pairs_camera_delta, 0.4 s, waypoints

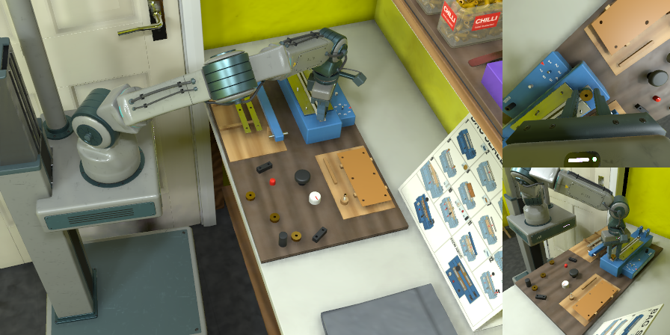R 191 -150 1808, 0 65 76, -31 72 -62, 28. Camera 1383, 0 -65 -76

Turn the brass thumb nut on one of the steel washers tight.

position x=+0 y=+1 z=+0 rotation rx=+0.1 ry=-0.4 rz=-0.4 grip=-28
